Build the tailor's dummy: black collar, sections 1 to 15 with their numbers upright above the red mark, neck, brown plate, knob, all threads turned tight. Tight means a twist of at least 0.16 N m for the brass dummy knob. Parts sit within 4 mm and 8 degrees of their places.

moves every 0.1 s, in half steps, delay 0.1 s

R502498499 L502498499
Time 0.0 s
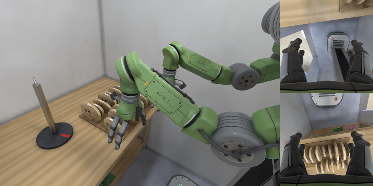C534 R538603385500600500437500422126t518426647i518574647m482574647r482426647e613556374 L497603331500600500563500578126t518574647i518426647m482426647r482574647e562565297

hold
Re500498500 Le496512502
hold
hold
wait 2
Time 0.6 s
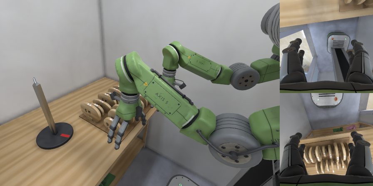C534 R538603385500600500437500422126t518426647i518574647m482574647r482426647e613556374 L497603331500600500563500578126t518574647i518426647m482426647r482574647e561566297

B500500498
B502500491
B504500479
B506500466
B507500455
B509499445
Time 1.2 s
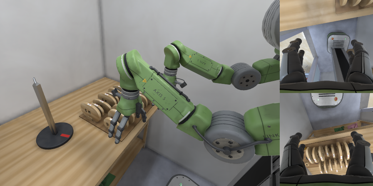C534 R542603391500600500432500427126t518426647i518574647m482574647r482426647e616556375 L497603341500600500568500573126t518574647i518426647m482426647r482574647e558566303

B511499437
B513499431
R503500501 B513499426
B513499424
B513499423
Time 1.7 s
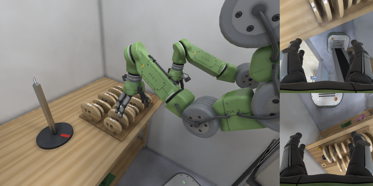C534 R558603411500600500415500447126t518426647i518574647m482574647r482426647e626556377 L501603374500600500585500553126t518574647i518426647m482426647r482574647e550566323

B513499425
B512499428
B511500435
B510500443
B508500452
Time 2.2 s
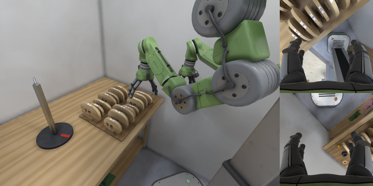C534 R579603427500600500404500471126t518426647i518574647m482574647r482426647e635556376 L515603406500600500596500529126t518574647i518426647m482426647r482574647e548566343

B506499463
B505500475
B503500487
hold
hold
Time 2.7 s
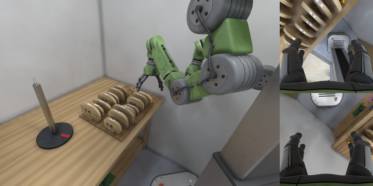C534 R588603432500600500402500481126t518426647i518574647m482574647r482426647e638556375 L523603418500600500598500519126t518574647i518426647m482426647r482574647e549566350

R503498496 Lt500499500i500501500m500501500r500499500 B500500500
R511500491 L499500507498506501500t500494500i500506500m500506500r500494500
R522504486 L499500519497514504500t500488500i500512500m500512500r500488500
R540510473 L496502534495526507500t500489500i500511500m500511500r500489500e490494535
R557514459e522504474 L496506546491538509500t500491500i500511500m500511500r500489500e489486547
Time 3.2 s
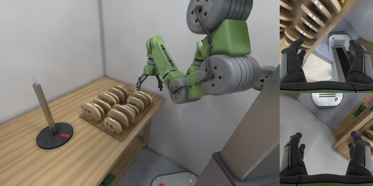C534 R591604430500600500402500481126t518426647i518574647m482574647r482426647e642557371 L522603420498600498599502512113t518564647i518436647m482436647r482564647e548565354

R572516449e552518437 L495508553488546511500t500494500i500511500m500511500r500489500e490486556
R582518441 L494508556487552514500t500495500i500511500m500511500r500489500e492490557
R585520439e556510419 L495510557489554513500t500495500i500511500m500511500r500489500e496488555
R583520440 L495514557489554513500t500493500i500511500m500511500r500489500
R576518447 L493516558489554513500t500492500i500511500m500511500r500489500
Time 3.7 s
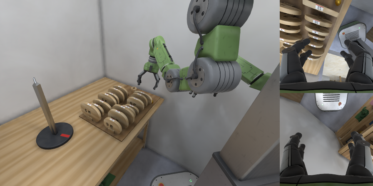C534 R612608416499600500402499481126t518426647i518574647m482574647r482426647e657560351 L519606436485598490593511466086t518554647i518452647m482452647r482548647e545562370

R563516454 L491518562489554513500t500492500i500511500m500511500r500489500
R547512465 L491520562487554514500t500491500i500505500m500505500r500495500
R529506477 L493522561488556516500t500491500i500505500m500505500r500495500
R513502491 L493522561490556515500t500491500
R504502495 L492524559489554513500t500498499i500506499m500506499r500494499
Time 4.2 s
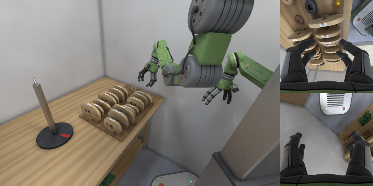C534 R625611407500600500402500481126t518426647i518574647m482574647r482426647e661560339 L517612453467594490563514423060t518540647i518464647m482464647r482536647e546565384

L492524559489554513500t500490498i500518496m500518496r500482496
L492526559489556513500t500498500i500502500m500502500r500498500
L491526558489556513500t500499501i500495501m500495501r500505501
L492528557489554513500t500502501
L492526552491550512500
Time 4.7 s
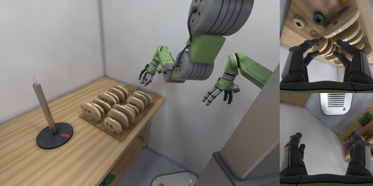C534 R625612407500600500402500481126t518426647i518574647m482574647r482426647e661560339 L514619469453588498516507401050t518535647i518469646m482469646r482531646e548565394

L493522545492544511500r500502500
L495516532495532507500
L496510518497520504500
L497506506499510503500
hold
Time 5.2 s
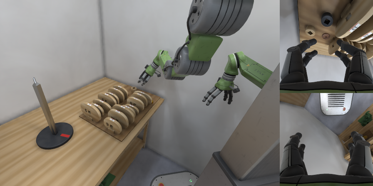C534 R625612407500600500402500481126t518426647i518574647m482574647r482426647e661560339 L512623479448585507485500401052t518535647i518466647m482466647r482534647e548565398

Re497530506 Le500498500
hold
L501498497
hold
hold
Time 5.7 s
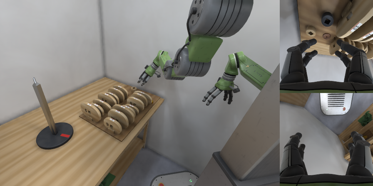C534 R625612407500600500402500481126t518426647i518574647m482574647r482426647e661564340 L512624479448585508485500401052t518535647i518466647m482466647r482534647e548564397

hold
hold
L500498496
R501500497
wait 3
R501502497 L499502498
R501514497e500516500 L499514498e499520503
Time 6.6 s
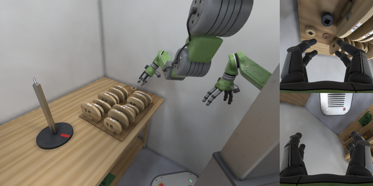C534 R625612406500600500402500481126t518426647i518574647m482574647r482426647e661564339 L512624479448585508485500401052t518535647i518466647m482466647r482534647e548565397

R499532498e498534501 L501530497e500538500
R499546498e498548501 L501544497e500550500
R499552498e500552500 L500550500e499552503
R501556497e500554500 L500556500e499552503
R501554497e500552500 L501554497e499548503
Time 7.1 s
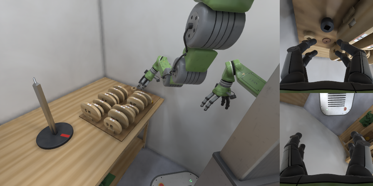C534 R625625406500600500402500481126t518426647i518574647m482574647r482426647e661576339 L512636479448585508485500401052t518535647i518466647m482466647r482534647e548577397

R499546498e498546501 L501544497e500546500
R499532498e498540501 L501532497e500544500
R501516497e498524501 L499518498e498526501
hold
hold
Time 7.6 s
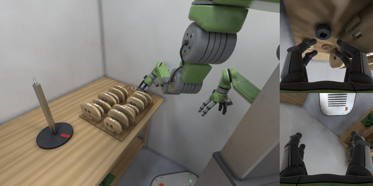C534 R625632406500600500402500481126t518426647i518574647m482574647r482426647e661584339 L512644479448585508485500401052t518535647i518466647m482466647r482534647e548586397

hold
hold
L502498499500506500500
L504498503500512500500
L503500505500522500500
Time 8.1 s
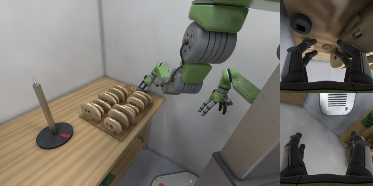C534 R625632406500600500402500481126t518426647i518574647m482574647r482426647e661584339 L512644480448585510481500402052t518535647i518466647m482466647r482534647e548586396

L504502507500532500500
L505502509500536500500
L507502508502534499500
L504500507502526499500
L502500504500516500500
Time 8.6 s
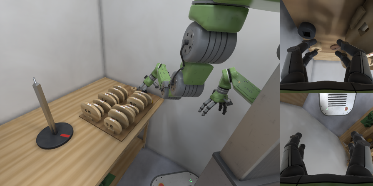C534 R625632406500600500402500481126t518426647i518574647m482574647r482426647e661584339 L514645483453585525453500412052t518535647i518466647m482466647r482534647e548590390

L501500502500508500500
hold
hold
L501498497
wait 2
L499492498
L499484498
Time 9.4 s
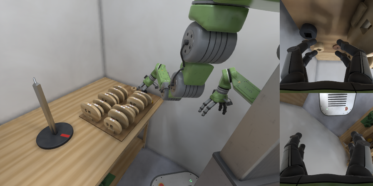C534 R625632406500600500402500481126t518426647i518574647m482574647r482426647e661584340 L514644483454585526450500413052t518535647i518466647m482466647r482534647e548590389

L501480497
L501478497
L501478497
L499480498
hold
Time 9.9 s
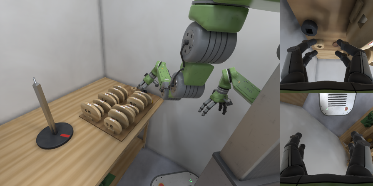C534 R625632406500600500402500481126t518426647i518574647m482574647r482426647e661584340 L514639483454585526450500413052t518535647i518466647m482466647r482534647e548590389

hold
hold
B503503500
B510511501
B517519502
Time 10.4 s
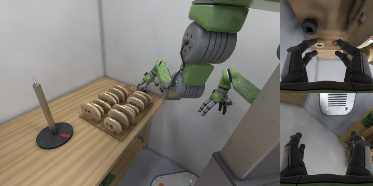C534 R625632407500600500402500481126t518426647i518574647m482574647r482426647e659584341 L513638483454585526450500413052t518535647i518466647m482466647r482534647e545590391

B519521502
B513514501
hold
hold
hold
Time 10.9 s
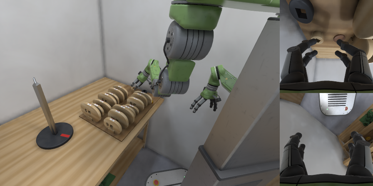C534 R614632413501600500402501480126t518426647i518574647m482574647r482426647e652584345 L502640489455585526451500413052t518535647i518466647m482466647r482534647e538590394

L511490494
hold
hold
hold
R497500499
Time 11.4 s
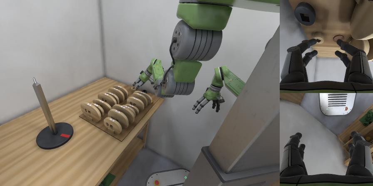C534 R616632412500600500402500481126t518426647i518574647m482574647r482426647e652584345 L504639488454585526451500413052t518535647i518466647m482466647r482534647e539590395

hold
hold
L504496498500504500500
L503500501500510500500
L504502503500520500500
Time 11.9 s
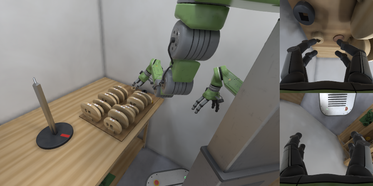C534 R616632412500600500402500481126t518426647i518574647m482574647r482426647e652584345 L505638488455585528448500415052t518535647i518466647m482466647r482534647e538590394

L508502502500532500500
L512500500500542500500
L514500501502550499500
L515502503502554499500
L515504503500554500500
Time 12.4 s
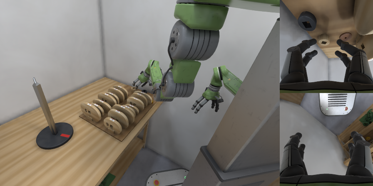C534 R616632412500600500402500481126t518426647i518574647m482574647r482426647e652584345 L508639490468585541422500438052t518535647i518466647m482466647r482534647e537594387

L514504504500554500500
L515504506502554499500
L514506504502554499500
L514504504500554500500
L515504506500554500500
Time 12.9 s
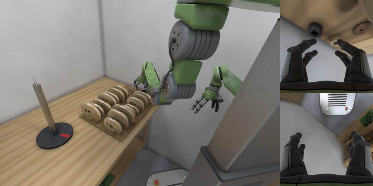C534 R616632412500600500402500481126t518426647i518574647m482574647r482426647e652584345 L512641492492585552401501484052t518535647i518466647m482466647r482534647e534595384

L515504506500554500500
L515506506500554500500
L515504506502554499500
L515506506502554499500
L515506506500554500500
